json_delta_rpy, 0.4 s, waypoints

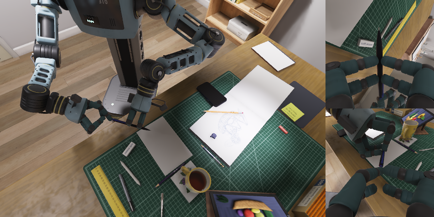R 541 148 146, -7 88 -47, 100 8 0, 0, tips 1 1 132, 19 13 106, -19 12 106, -19 -12 106. L 554 239 117, 72 -20 -67, 69 10 72, 3, tips 19 9 108, 19 -10 108, -19 -9 108, -19 10 109. Camera 763 363 675, -49 -5 -87, -15 99 3

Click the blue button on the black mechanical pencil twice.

{"right": {"position": {"x": -3.8, "y": -30.2, "z": 6.6}, "rotation": {"roll": 0.1, "pitch": 0.0, "yaw": 0.0}, "thumb": {"thumb_x": 0.2, "thumb_y": -0.1, "thumb_z": 0.2}, "index": {"index_x": 0.0, "index_y": -0.4, "index_z": 0.0}, "middle": {"middle_x": 0.0, "middle_y": 0.3, "middle_z": 0.8}, "ring": {"ring_x": 0.0, "ring_y": -0.3, "ring_z": 0.8}}, "left": {"position": {"x": -3.8, "y": 10.6, "z": -2.1}, "rotation": {"roll": 0.0, "pitch": 1.2, "yaw": 1.0}, "grip": 0.00, "thumb": {"thumb_x": 0.0, "thumb_y": -1.5, "thumb_z": -1.0}, "index": {"index_x": 0.0, "index_y": 3.3, "index_z": -2.1}, "middle": {"middle_x": 0.0, "middle_y": 2.8, "middle_z": -2.1}, "ring": {"ring_x": 0.0, "ring_y": -3.5, "ring_z": -2.3}}}
